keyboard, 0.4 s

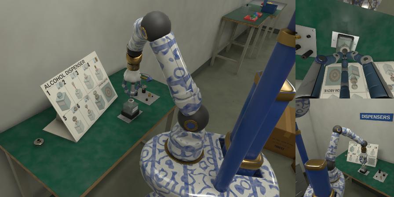R -20 653 959, 0 100 -1, -80 0 -61, 9, tips 0 -13 147, 11 6 147, -10 6 146. Base. Camera 792, 6 57 82, 99 -10 0

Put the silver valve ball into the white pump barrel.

> f22 x9 thumb 0 -7 4 index 8 6 5 middle -8 5 4
